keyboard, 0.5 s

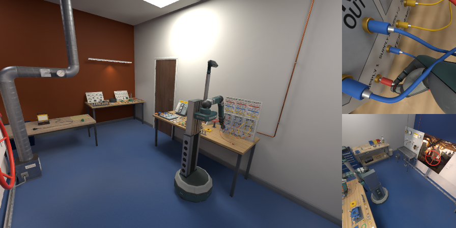R 887 845 2201, 3 59 81, 49 69 -53, 0, tips 15 39 125, 16 55 126, 7 44 69. Base. Camera 1711, 2 28 96, 100 -5 0

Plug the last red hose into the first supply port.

> d6 r1 w5 middle 0 0 -3
